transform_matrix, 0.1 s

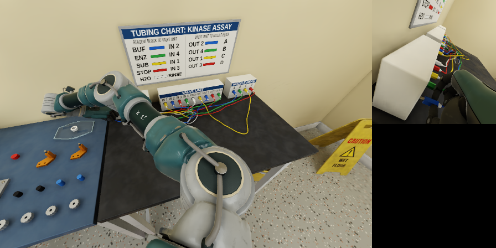R 566 -444 42, -10 -32 -94, -82 -51 26, 1, tips 17 36 106, 21 58 108, 7 45 63, -10 44 55, -22 42 50. Base. Head -72 46. Camera 78 -80 515, 21 -66 -72, -95 -31 0
matrix: 0.568 -0.817 -0.101 0.566 -0.796 -0.514 -0.319 -0.444 0.209 0.262 -0.942 0.042; gripper: 0.001; thumb: 0.017 0.036 0.106; index: 0.021 0.058 0.108; middle: 0.007 0.045 0.063; ring: -0.010 0.044 0.055; little: -0.022 0.042 0.050
base: 0.000 0.000 0.000
head: -1.259 0.803

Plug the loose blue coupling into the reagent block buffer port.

matrix: 0.568 -0.817 -0.099 0.567 -0.795 -0.514 -0.323 -0.447 0.213 0.262 -0.941 0.041; gripper: 0.000; thumb: 0.021 0.053 0.096; index: 0.022 0.041 0.096; little: -0.022 0.042 0.051
